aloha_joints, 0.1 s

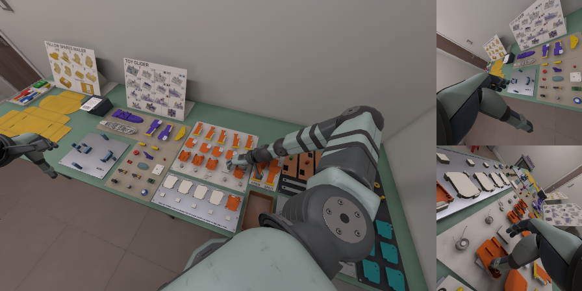R joints 98 73 28 110 -1 3 -108, 384 -306 38, 2 3 -100, 76 65 3, 60, tips 12 2 105, 20 75 105, 6 75 105, -8 34 55. L joints 158 28 28 113 39 -9 -16, 520 212 389, 0 0 -100, -100 0 0, 81, tips 13 10 103, 18 -89 104, 3 -89 105, -11 -90 102. Torso joints 830. Base. Head -31 54. Camera 116 -39 750, 50 -30 -81, -52 -85 0
[2.749, 0.493, 0.489, 1.978, 0.674, -0.154, -0.277, 1.00, 0.013, 0.010, 0.103, 0.018, -0.089, 0.104, 0.003, -0.089, 0.105, -0.011, -0.090, 0.102, 1.704, 1.283, 0.493, 1.921, -0.021, 0.057, -1.883, 0.75, 0.012, 0.002, 0.105, 0.020, 0.075, 0.105, 0.006, 0.075, 0.105, -0.008, 0.034, 0.055, 0.830, 0.000, 0.000, 0.000, -0.549, 0.948]

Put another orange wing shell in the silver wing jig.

[2.748, 0.492, 0.489, 1.977, 0.674, -0.154, -0.278, 1.00, 0.013, 0.010, 0.103, 0.018, -0.089, 0.104, 0.003, -0.089, 0.105, -0.011, -0.090, 0.102, 1.743, 1.315, 0.474, 1.930, 0.032, 0.050, -1.896, 0.75, 0.012, 0.002, 0.105, 0.020, 0.075, 0.105, 0.005, 0.075, 0.105, -0.008, 0.033, 0.055, 0.830, 0.000, 0.000, 0.000, -0.548, 0.948]
